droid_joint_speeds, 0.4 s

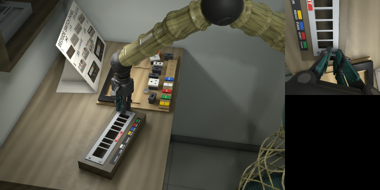R joints 126 -12 -34 103 54 -44 95, 722 -408 846, 1 0 -100, 46 -89 0, 16. Torso joints 584. Base. Camera 1052 649 1868, -28 -70 -65, -93 36 0

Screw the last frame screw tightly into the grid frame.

[0.16, 0.28, 0.29, -0.05, -0.55, 0.20, -1.55, 0.86, 0.003, 0.000, 0.000, 0.000]
